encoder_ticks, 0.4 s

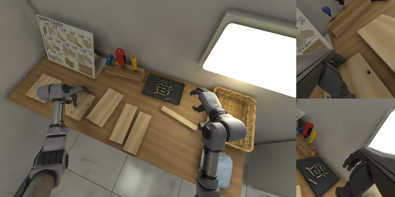R joints -6 0 135 12 -69 0, 470 -226 978, 38 19 -90, 91 6 40, 52, tips 15 13 124, 23 80 125, 5 80 125, -14 81 122, -35 81 109. L joints 24 24 73 36 -73 -32, 558 427 808, -14 7 -99, -91 39 15, 96, tips 15 12 123, 26 -107 124, 5 -108 125, -16 -107 121, -40 -102 103. Torso joints 473. Base. Head 0 66. Camera 219 0 1563, 41 0 -91, 0 -100 0
1981,2051,3581,2183,1268,2045,52,15,13,124,23,80,125,5,80,125,-14,81,122,-35,81,109,2318,2315,2874,2457,1217,1687,96,15,12,123,26,-107,124,5,-108,125,-16,-107,121,-40,-102,103,473,0,0,2048,2048,2798

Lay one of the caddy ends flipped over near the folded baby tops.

1980,2049,3581,2181,1268,2043,53,15,12,124,24,80,125,5,81,125,-14,81,122,-35,81,109,2165,2423,3029,2558,1230,1743,96,15,12,123,26,-104,125,5,-105,125,-16,-106,122,-40,-102,103,473,0,0,2048,2047,2798
